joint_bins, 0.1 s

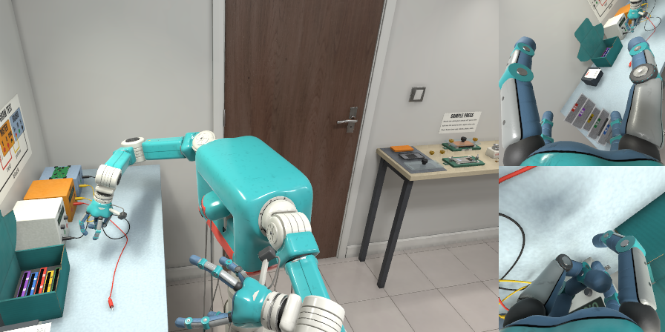R joints 61 55 -52 115 64 -88 69, 489 -215 84, 34 5 -94, 94 -5 34, 0, tips 0 19 94, 27 0 123, 0 27 123, 19 0 70. L joints 11 62 56 102 -55 90 -109, 341 473 394, 59 -80 -15, -79 -60 13, 126, tips 0 73 123, 73 0 123, 0 -73 123, -73 0 123. Torso joints 400. Base. Camera 513 950 914, -41 -78 -46, -89 45 4

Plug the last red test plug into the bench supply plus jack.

133 117 125 120 131 130 115 1 128 128 128 128 128 128 128 128 128 128 128 128 128 128 128 128 128 128 128 255 128 128 128 128 128 128 128 128 128 128 128 128 128 128 128 128
